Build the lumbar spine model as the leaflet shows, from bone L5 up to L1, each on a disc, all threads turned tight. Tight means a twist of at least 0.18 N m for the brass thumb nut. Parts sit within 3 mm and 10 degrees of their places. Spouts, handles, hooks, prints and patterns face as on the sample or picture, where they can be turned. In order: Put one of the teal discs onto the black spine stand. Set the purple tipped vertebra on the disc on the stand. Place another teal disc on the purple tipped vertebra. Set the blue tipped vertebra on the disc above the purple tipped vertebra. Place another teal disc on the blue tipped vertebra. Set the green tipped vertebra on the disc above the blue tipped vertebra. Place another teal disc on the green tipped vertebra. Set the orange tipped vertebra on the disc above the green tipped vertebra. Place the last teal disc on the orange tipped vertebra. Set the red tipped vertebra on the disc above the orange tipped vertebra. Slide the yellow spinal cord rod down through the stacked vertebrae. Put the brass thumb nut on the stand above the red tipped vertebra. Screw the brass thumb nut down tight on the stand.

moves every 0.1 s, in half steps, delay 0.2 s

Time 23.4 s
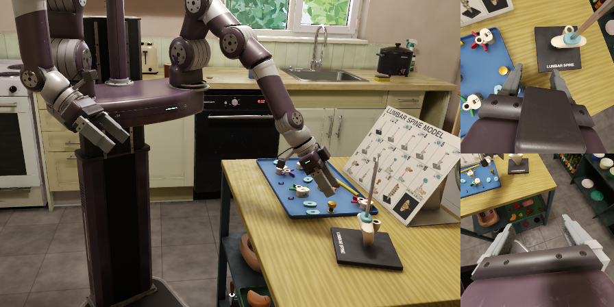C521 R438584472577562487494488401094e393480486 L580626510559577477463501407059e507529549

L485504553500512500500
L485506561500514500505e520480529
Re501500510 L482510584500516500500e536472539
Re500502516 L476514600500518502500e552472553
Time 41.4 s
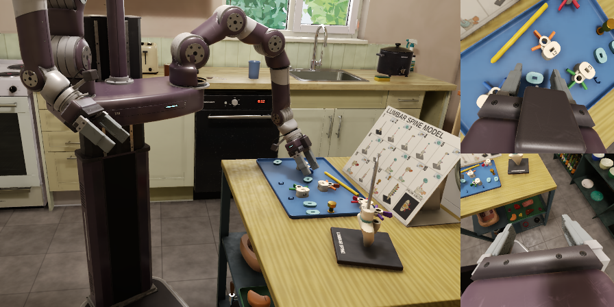C521 R439584472577562487494488401094e393480487 L583650586551578464442501419060e534538599

L498510500
L496502499500500500500
L498498500
L498498500500500500460
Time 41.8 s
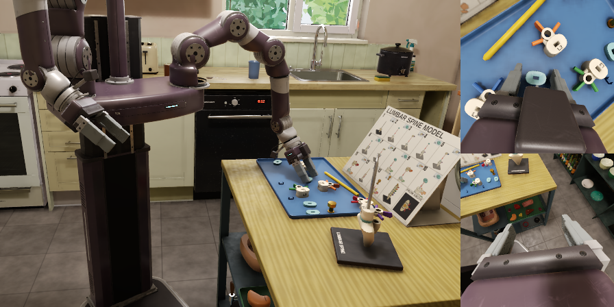C521 R439584472577562487494487401094e393480486 L583653586551578465442501419060e535542599

L498498500500500500460
L498498498500500500460
L498498498500500500490
L498498498500500500490
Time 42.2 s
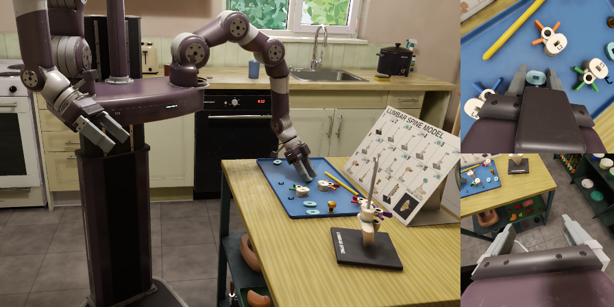C521 R439584472577562487494487401094e393480487 L583653586551578464442501419043e535542599

L500498500500500500490
hold
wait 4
L498484498
L497468496
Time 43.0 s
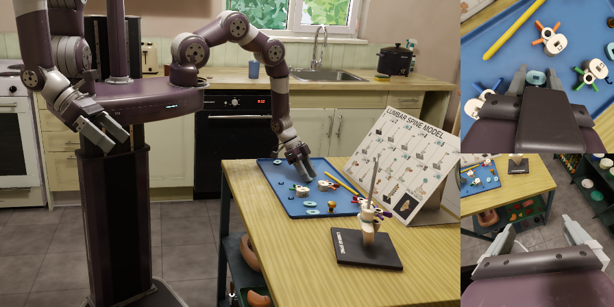C521 R439584472577562487494487401094e393480487 L583653586551578464442501419043e535542599

L500448484
L503432467
L509426438500502500500
L512430415
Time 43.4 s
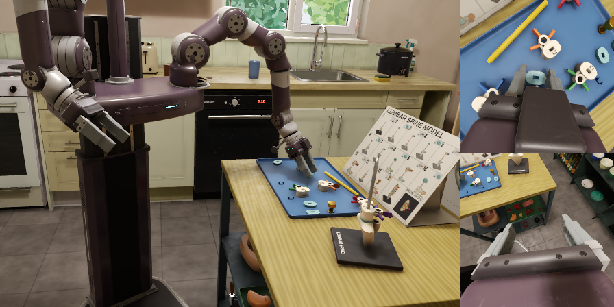C521 R439584472577562487494487401094e393480487 L584642581551578465442501419043e534533596

L512432403
L512432401
L514432403
L514432403498500498500
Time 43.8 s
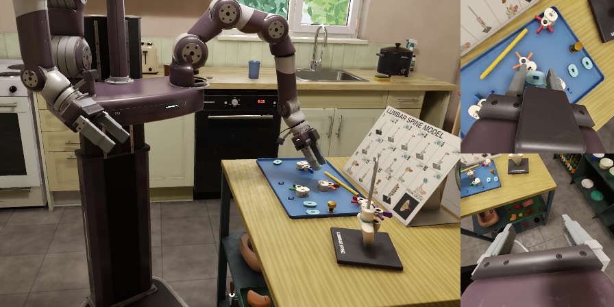C521 R439584472577562487494487401094e393480487 L587628561551579465441501419043e534519581

L512432403498498498500
L512432403500496500500
L514432405500494500500
L514432405498492500500
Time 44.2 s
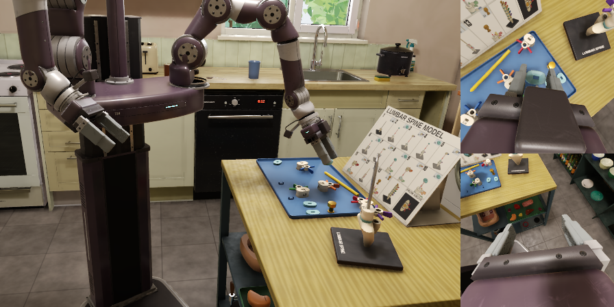C521 R439584472577562487494487401094e393480487 L589616544552578465443501418043e530508567

L515430407498490500500
L515430407500488500500
L515432409500486498500
L515434409500482498500
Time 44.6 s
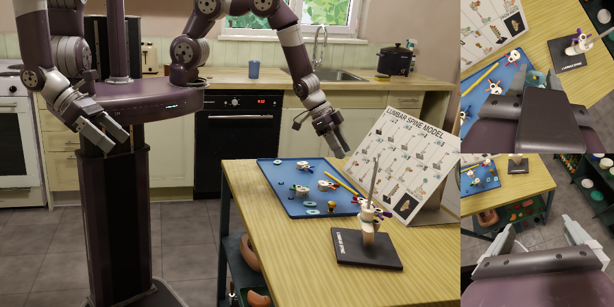C521 R439584472577562487494488401094e393480487 L593600521555578470451501413043e523500554

Re500500498 L514436413500480500500e439532471
L508438418500478500500
L511440424500472500500
L513440425500466500500
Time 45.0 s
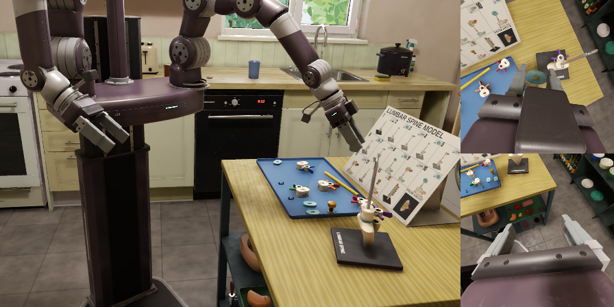C521 R438584472577562487494488401094e393480486 L595589505558578477462501407043e513505547

L513452437500464500500
L509464452500464498500
L507484454500476498500
L508502444
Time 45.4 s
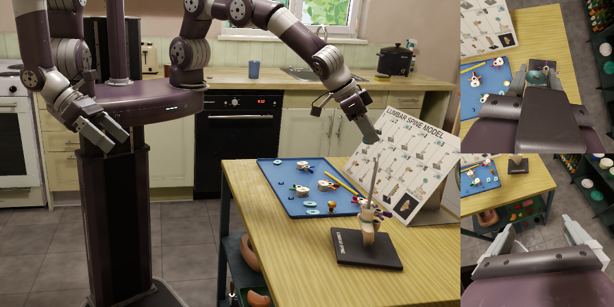C521 R439584472577562487494488401094e393480486 L598579492561578492486500401043e512509538

L508510446498502498500
L506510457498506498500
L502506475
hold
